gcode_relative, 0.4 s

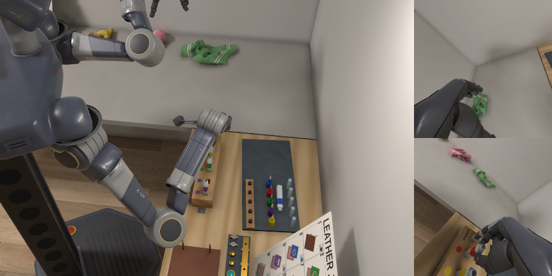R 487 -87 101, 7 6 -100, 52 85 9, 5, tips 16 33 124, 16 61 125, 7 45 62, -10 43 56, -22 42 50. L 478 263 381, 0 0 -100, -100 0 0, 96, tips 15 12 123, 21 -106 124, 4 -106 125, -13 -107 122, -28 -104 102. Base. Camera 97 -908 1041, 28 63 -72, 91 -40 0

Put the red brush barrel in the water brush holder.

T1 G91 G1 X0.5 Y0.9 Z-8.2 A0.0 B0.0 C0.0 S0.0
